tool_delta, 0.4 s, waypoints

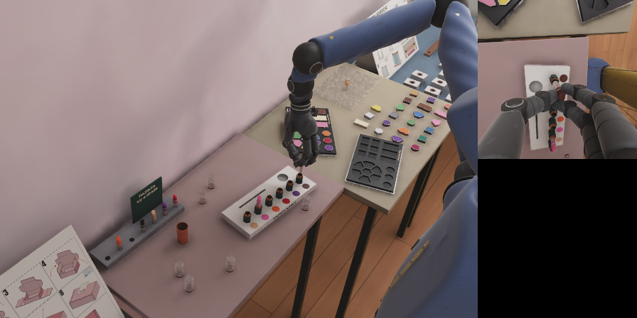R 239 1095 1237, 9 98 -17, 69 -19 -70, 0, tips 0 -10 176, 15 15 179, -15 0 174. Camera 1211, 3 66 75, 100 -4 0

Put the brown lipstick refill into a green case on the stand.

R500499506498501500500t500522488i500473487m500491496
